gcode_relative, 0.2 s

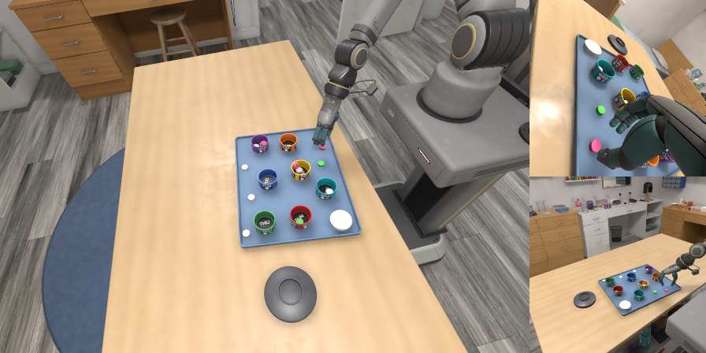R 344 -49 53, 0 -1 -100, 77 64 0, 31, tips 13 17 105, 20 61 105, 5 62 105. Base. Camera 597 437 606, -8 -58 -81, -97 23 -6

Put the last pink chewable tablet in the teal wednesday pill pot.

G91 G1 X0.4 Y-0.4 Z-6.0 A0.0 B0.0 C0.0 S29.4
M100 (thumb) -0.1 3.1 0.0
M100 (index) 0.0 -2.0 0.0
M100 (middle) 0.0 -1.9 0.0
